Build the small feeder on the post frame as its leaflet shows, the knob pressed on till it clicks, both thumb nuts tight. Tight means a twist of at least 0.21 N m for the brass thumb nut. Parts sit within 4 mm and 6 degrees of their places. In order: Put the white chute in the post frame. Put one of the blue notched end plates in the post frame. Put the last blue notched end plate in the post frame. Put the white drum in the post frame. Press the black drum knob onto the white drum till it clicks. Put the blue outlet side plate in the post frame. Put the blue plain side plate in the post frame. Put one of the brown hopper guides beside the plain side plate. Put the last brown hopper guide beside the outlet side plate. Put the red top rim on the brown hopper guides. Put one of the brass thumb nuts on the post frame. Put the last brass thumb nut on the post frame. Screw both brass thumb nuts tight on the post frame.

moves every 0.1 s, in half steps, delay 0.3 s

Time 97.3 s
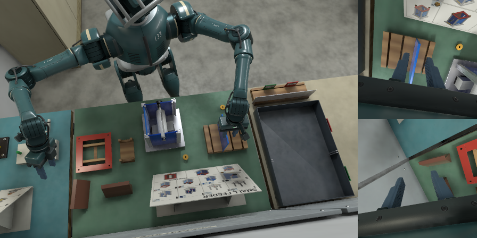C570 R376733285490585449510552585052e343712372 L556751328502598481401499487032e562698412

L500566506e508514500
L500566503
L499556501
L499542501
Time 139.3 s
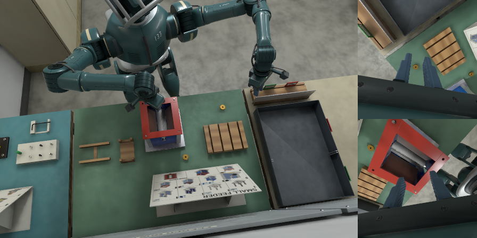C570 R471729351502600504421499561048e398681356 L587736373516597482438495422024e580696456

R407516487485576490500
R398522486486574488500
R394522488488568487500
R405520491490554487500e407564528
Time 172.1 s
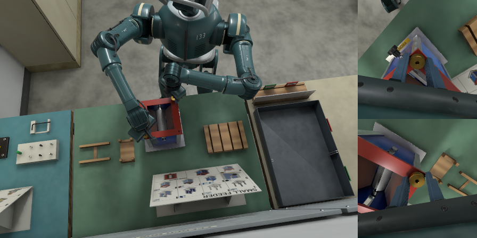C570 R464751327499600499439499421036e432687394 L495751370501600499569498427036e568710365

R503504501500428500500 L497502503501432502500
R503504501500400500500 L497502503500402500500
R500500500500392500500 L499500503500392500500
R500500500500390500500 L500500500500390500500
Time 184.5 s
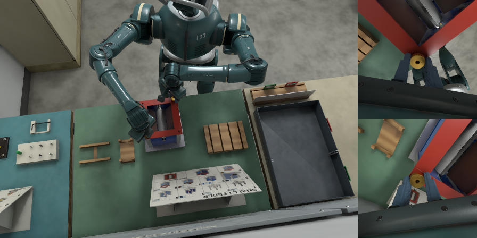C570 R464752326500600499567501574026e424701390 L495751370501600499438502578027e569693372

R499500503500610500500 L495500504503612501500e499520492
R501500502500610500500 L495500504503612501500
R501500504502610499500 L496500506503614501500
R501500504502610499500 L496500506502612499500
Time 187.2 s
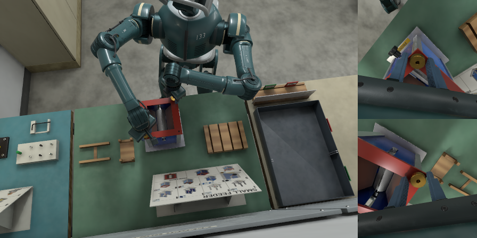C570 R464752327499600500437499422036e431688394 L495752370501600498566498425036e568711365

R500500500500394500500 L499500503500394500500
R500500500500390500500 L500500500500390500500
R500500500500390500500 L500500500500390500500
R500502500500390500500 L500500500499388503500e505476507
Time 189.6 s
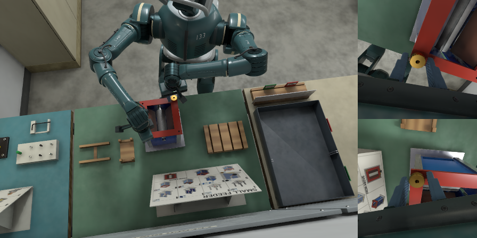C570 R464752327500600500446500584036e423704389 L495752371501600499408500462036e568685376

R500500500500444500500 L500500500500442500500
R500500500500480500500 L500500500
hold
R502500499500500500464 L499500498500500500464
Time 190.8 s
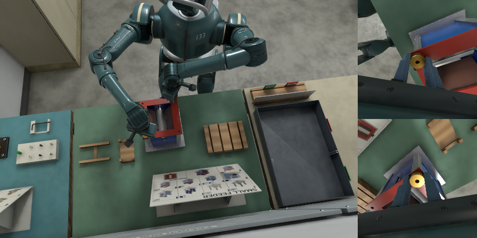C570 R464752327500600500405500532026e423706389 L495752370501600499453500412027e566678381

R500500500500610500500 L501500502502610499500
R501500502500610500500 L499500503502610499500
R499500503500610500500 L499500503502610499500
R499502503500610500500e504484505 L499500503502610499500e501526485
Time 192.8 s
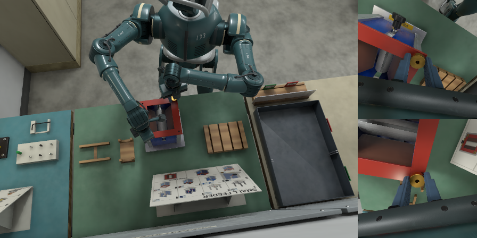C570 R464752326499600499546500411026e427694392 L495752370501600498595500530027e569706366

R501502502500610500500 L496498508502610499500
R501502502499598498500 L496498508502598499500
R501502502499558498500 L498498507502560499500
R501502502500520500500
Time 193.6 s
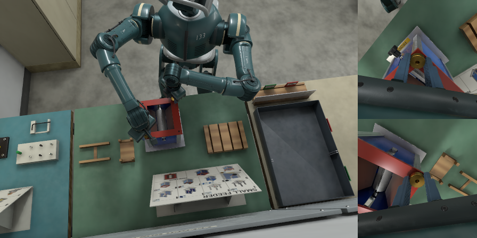C570 R464752327500600499437499422026e430688394 L495752370501600498567498425027e568713365

hold
hold
L500500500500500500500
hold
hold
hold
R501502502500498500515 L500500500500500500515
R501502502500498500510 L500500500500500500509
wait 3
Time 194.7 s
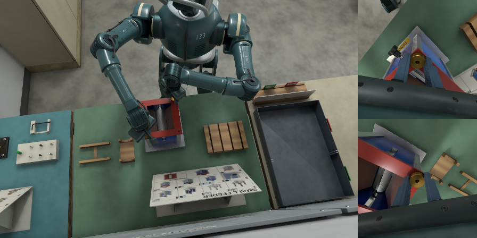C570 R464752327500600499437499422026e431688393 L495752370500600498566499425027e568713365

hold
R499500498500496500500 L500500500500496500500
R500500500500464500500 L499500503502464499500e502472506
R500500500500422500500 L499500504502422499500
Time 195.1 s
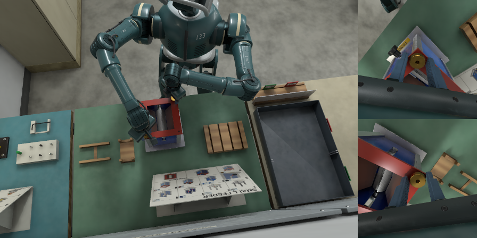C570 R464752327500600499438499422036e430688393 L495752370500600498566499425036e568713365

R500500500500398500500 L499498504500396500500e505466509
R500500500500392500500 L499500504500392500500
R500500500500390500500 L500498500500390500500
R500498500500392500500 L500500500500390500500
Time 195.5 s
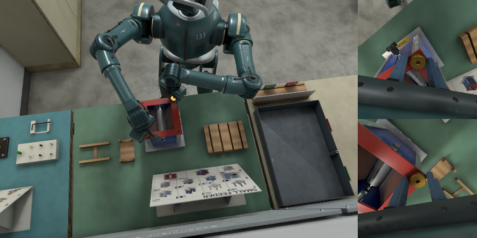C570 R464752327500600499461499408036e429690393 L495752370501600499584499445036e568709366

R500500500500390500500 L500500500498388501500
R500500500500390500500 L500500500498390501500e503472509
R500500500498388501500 L500500500500390500500
R500500500500390500500 L500500500500392500500
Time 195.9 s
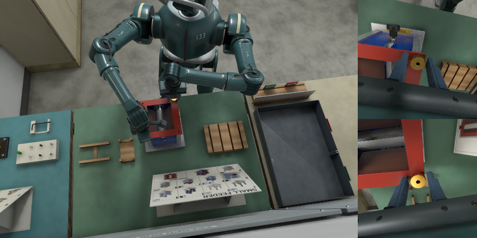C570 R464752327500600500537500407036e427694392 L495752371501600499598499520036e568704367

R500500500500390500500e497508497 L500500500498390501500
R499500498500390500500 L500500500498390501500e502486506
R500500500500392500500 L500500500500390500500
R500502500500390500500 L500500500500390500500
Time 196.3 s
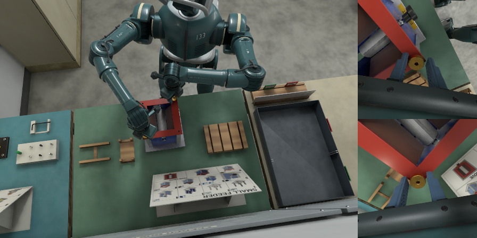C570 R464752327500600500592500461036e425697391 L495752371501600499555500584036e569699369

R500500500499390498500 L500500500498390501500
R500500500500390500500 L500500500498392501500
R500500500500390500500 L502500499500390500500
R502500499500390500500 L500500500500390500500e497468516
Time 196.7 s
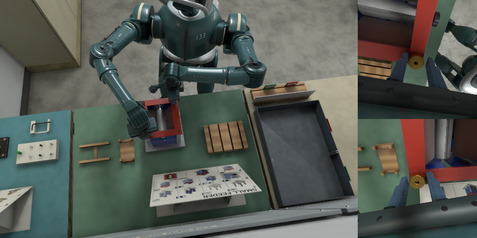C570 R464752327500600500593501538036e425699390 L495752371501600499478501598036e569695370

R500500500500390500500 L500502500500388500500
R500500500500390500500 L500500500497390499500
R500502500500390500500e499506498 L502500499497392499500
R500500500500390500500 L500500500498390501500
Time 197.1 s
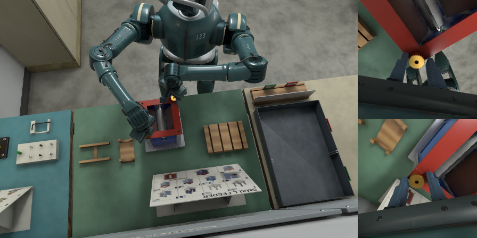C570 R464752327500600500538500592036e424702390 L495752371501600499416501554036e569690373

R500498500500390500500 L500500500500390500500
R500500500500390500500 L500500500500390500500
R500500500500390500500 L500500500500390500500e486458533
R500500500500394500500 L500500500498394501500
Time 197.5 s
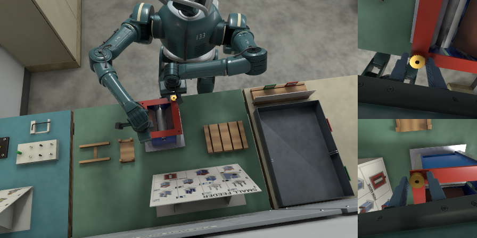C570 R464752327500600500462500592036e423704389 L495752371501600499402501478036e568684377

R500498500500426500500 L500498500498426501500
R500500500500468500500 L502500499500468500500
hold
R500502500500500500464 L500500500500500500464
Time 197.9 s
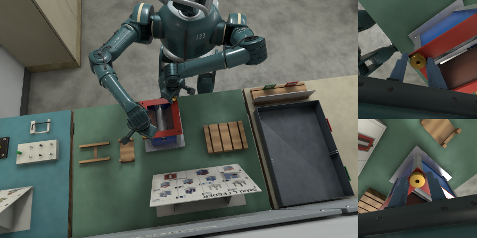C570 R464752327500600500408500538036e423706389 L495752371501600499447500416036e565676383

hold
L500500500
R500500500
R500500500500504500500 L501500502502504499500
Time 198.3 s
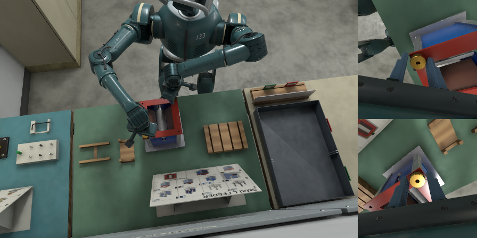C570 R464752327500600500403500525031e423706389 L495752371501600499459500409033e564675384

R500500500500534500500 L501500502502534499500
R500500500500574500500e501490504 L501500502502574499500e507518485
R500500500500598500500 L501500502502598499500
R500500500500606500500 L501500502502606499500
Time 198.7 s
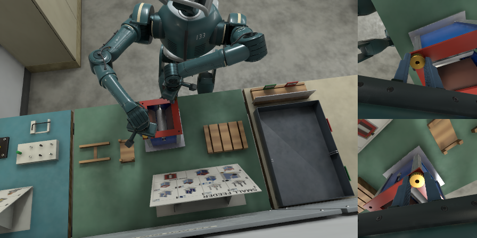C570 R464752327500600500403500526027e423706389 L495752370501600499459499409027e564675384

R500500500500606500500 L499500503502606499500
R500500500500604500500 L499500503502606499500
R498500501500604500500 L499500503502604499500
R498500501500604500500e501488504 L499500503502604499500
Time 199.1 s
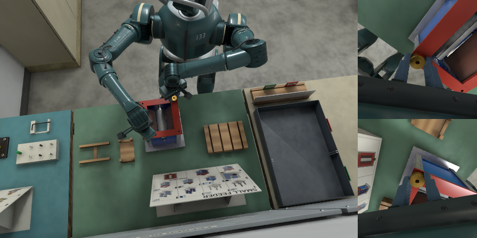C570 R464752327500600500436500577027e423705389 L495752370501600499413500450027e566680380

R499500503500606500500 L499500503502606499500
R499500503500606500500 L499500503502606499500
R499500503500606500500 L497500503502606499500e502526487
R499500503500606500500e504484505 L497500503502606499500
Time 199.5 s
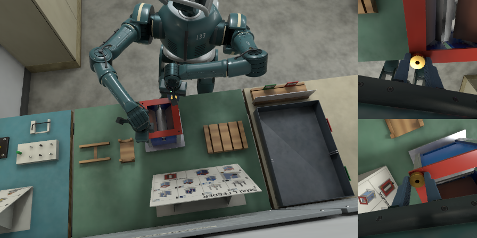C570 R464752327500600499506501600027e423703389 L495752370501600499403501523027e568686375

R499502503500606500500 L497500503502606499500
R499502503500604500500 L497500503503606501500
R499502504502604499500 L497500503503604501500
R499502504502606499500 L495500504503604501500
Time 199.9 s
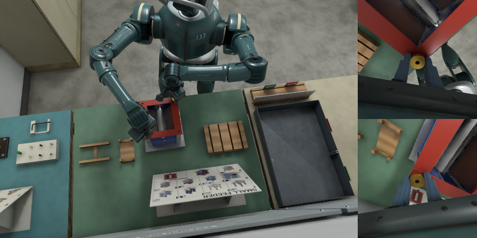C570 R464752326500600499573501568027e424701390 L495752370501600499445502584027e569692372

R499502504502606499500 L495500504503606501500e499520492
R501502504502604499500 L496500506503606501500
R501502504500604500500e508482505 L498500505502606499500
R501502504500604500500 L498498505502604499500
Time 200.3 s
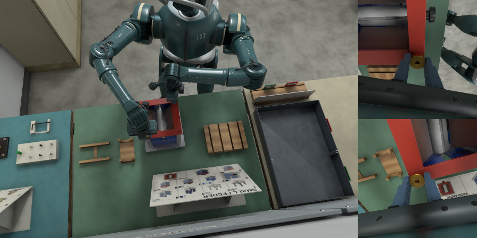C570 R464752326500600499600500499027e425698391 L495752370501600499517501598027e569698369

R501502504500588500500 L498498505503588501500
R501502504501564497500 L497498503503566501500
R501502504501552497500 L497498503502552499500
R501502504500548500500 L497498503500550500500
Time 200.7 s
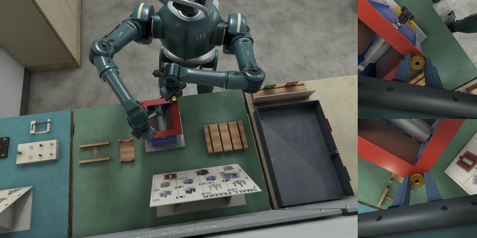C570 R464752326499600499572500431027e426695392 L495752370501600499580500560026e569702368

R501502504500548500500 L497498503500548500500
R503502503500548500500 L497498503502548499500
R503502503502548499500 L497498503502548499500
R503502503502546499500 L497498503500548500500
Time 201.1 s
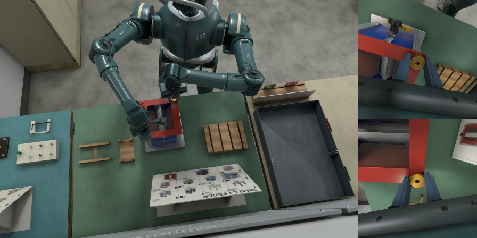C570 R464752326500600499537499407027e427694392 L495752370501600499598499521026e569705367

R503502501500542500500 L497498503500542500500
R503502501500534500500 L497498503502536499500
R503502501499530498500 L497498503502530499500
R503502501499528498500 L497498503500530500500e498496501
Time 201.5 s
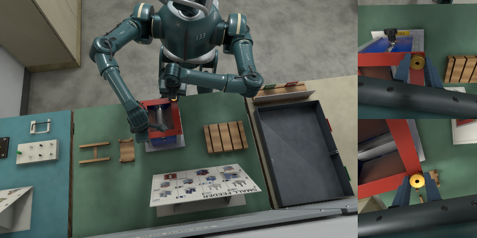C570 R464752327499600499504499400027e428692392 L495752370501600499599499487026e569707366

R503502501500528500500 L497498503500530500500
R503502501500528500500 L497498503500530500500
R503502501500530500500 L497498503503530501500
R503502501500528500500 L497498503503528501500
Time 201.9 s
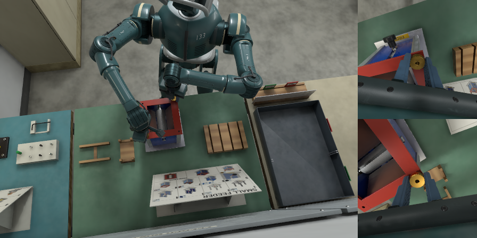C570 R464752327500600499480499402027e428691393 L495752370501600499593498464026e568708366

R503502501500522500500 L497498503500522500500
R503502501499516498500 L495498504500516500500
R503502501499512498500 L495498504500512500500
R503502501500510500500 L495498504500512500500
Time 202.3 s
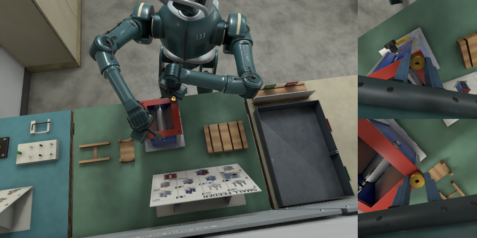C570 R464752327499600499460499408027e429691393 L495752370501600499584499445026e568709366

R503502501500510500500 L495498504501512502500
R503502501500510500500 L495498504501510502500
R503502501499510498500 L495498504501510502500
R503502501499510498500 L495498504500510500500
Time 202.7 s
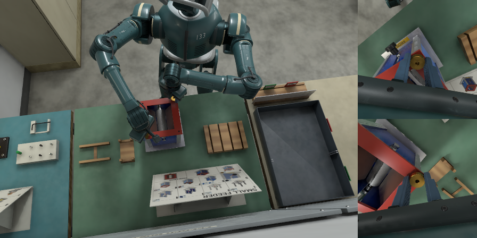C570 R464752327499600499452499413027e429690393 L495752370501600499578498438026e568709365

R503502501500510500500 L495498504500512500500
R503502501502510499500 L495498504501512502500
R503502501500510500500 L495498504501512502500
R500500500500498500500 L500500500500498500500
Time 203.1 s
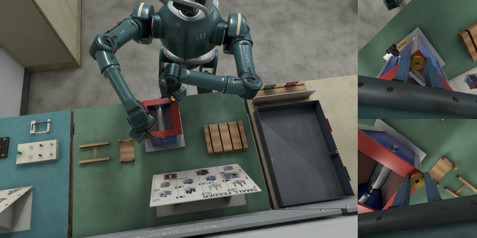C570 R464752327500600499446499416027e429690393 L495752370501600499574498433026e568710365

hold
hold
hold
hold
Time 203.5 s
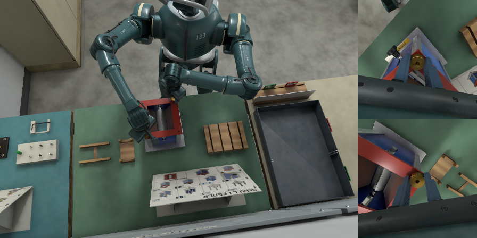C570 R464752327499600499442499419027e430690393 L495752370501600499570499429026e568710365

L498500501500498500515
L498500501500498500510
L500500500
hold
L500500500500494500500
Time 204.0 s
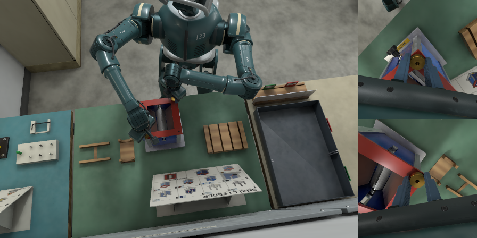C570 R464752327499600500443499418027e430690393 L495752370501600499571499430031e568710365

L500500500500464500500
L500500500498434501500
L500500500498416501500
L500500500500412500500
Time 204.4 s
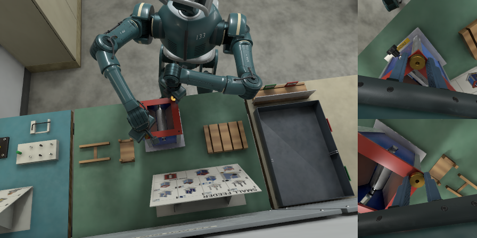C570 R464752327499600500443499418027e430690393 L495752370501600499573499431036e568710365

L500500500500412500500
L500500500500414500500
L500500500498412501500e502480506
L500500500498416501500
